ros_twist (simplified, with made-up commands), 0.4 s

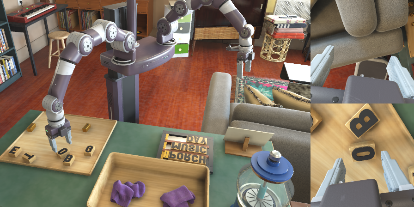R 138 -667 68, 0 1 -100, -1 -100 -1, 64. L 569 234 258, 15 0 -99, 0 -100 0, 94. Base. Camera 1038 -1120 895, -53 66 -54, 77 64 3

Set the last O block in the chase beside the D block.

right_twist: {linear: {x: -0.001, y: -0.002, z: -0.036}, angular: {x: -0.02, y: 0.01, z: -0.01}}
right_gripper: {position: 0.060}
left_twist: {linear: {x: 0.000, y: 0.000, z: 0.000}, angular: {x: 0.00, y: 0.00, z: 0.00}}
left_gripper: {position: 0.094}
cmd_vel: {linear: {x: 0.000, y: 0.000}, angular: {z: 0.000}}
